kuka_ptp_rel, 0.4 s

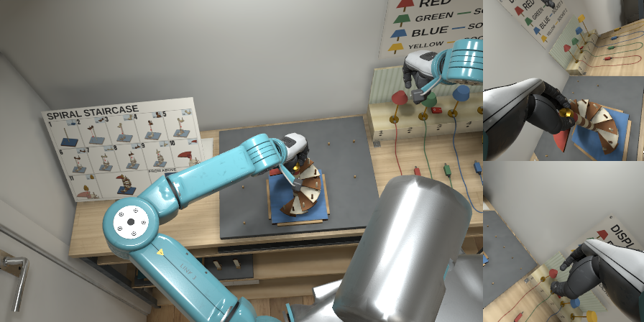R joints 139 51 -105 115 86 -78 64, 500 -212 1142, 0 0 -100, 100 0 0, 16, tips 15 25 124, 15 69 125, 7 44 74. L joints 123 38 -112 117 82 -45 39, 479 70 1005, -1 1 -100, -70 72 1, 16, tips 16 -32 124, 23 -63 125, 7 -63 125. Torso joints 269. Base. Camera -28 191 1953, 51 0 -86, -24 -96 -14

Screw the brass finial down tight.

R: PTP_REL {A1 0.01, A2 0.04, A3 -0.01, A4 -0.07, A5 0.03, A6 0.02, A7 -0.10}
R: GRIP(16.0)
L: PTP_REL {A1 -15.05, A2 0.40, A3 16.49, A4 -14.17, A5 26.97, A6 -10.76, A7 -58.93}
L: GRIP(1.1)
